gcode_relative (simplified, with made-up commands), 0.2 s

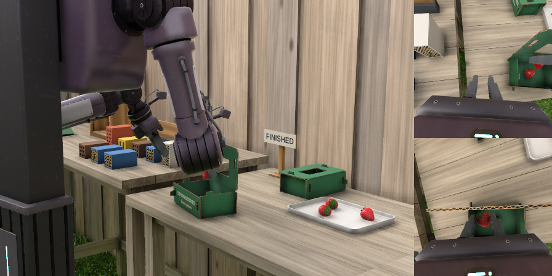R 428 -41 101, 33 -1 -94, -36 -93 -11, 33. L 425 138 131, 46 -20 -87, -40 -92 0, 22. Base. Camera -759 -1068 480, 74 65 -18, 66 -75 0

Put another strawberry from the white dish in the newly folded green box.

T1 G91 G1 X0.3 Y2.1 Z-23.7 A0.0 B0.0 C0.0 S32.6
